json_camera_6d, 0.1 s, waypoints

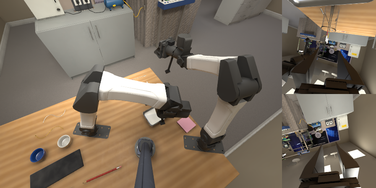R 108 -272 723, -60 -55 58, -80 47 -37, 40. L 67 6 587, -10 -51 86, -99 11 -5, 60. Camera 1453, 0 -56 -83
{"right": {"position": [0.108, -0.272, 0.723], "rotation": [0.069, 0.685, 0.725, -0.799, 0.473, -0.371], "gripper": 0.040}, "left": {"position": [0.067, 0.006, 0.587], "rotation": [0.063, 0.856, 0.513, -0.993, 0.106, -0.054], "gripper": 0.060}}

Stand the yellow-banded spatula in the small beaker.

{"right": {"position": [0.108, -0.272, 0.723], "rotation": [0.070, 0.685, 0.725, -0.796, 0.476, -0.374], "gripper": 0.040}, "left": {"position": [0.067, 0.007, 0.582], "rotation": [0.064, 0.856, 0.513, -0.993, 0.107, -0.053], "gripper": 0.060}}
